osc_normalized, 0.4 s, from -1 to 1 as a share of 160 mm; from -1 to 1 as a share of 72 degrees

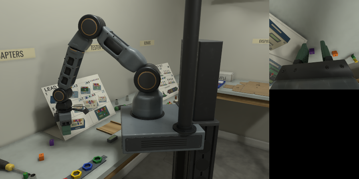R 450 -72 76, 1 1 -100, -29 96 1, 38. Base. Camera 184 841 540, -8 -96 -28, -100 8 -1

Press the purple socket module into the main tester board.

[0.393, 0.009, -0.033, -0.009, 0.010, -0.035, 0.20, 0.000, 0.000, 0.000]
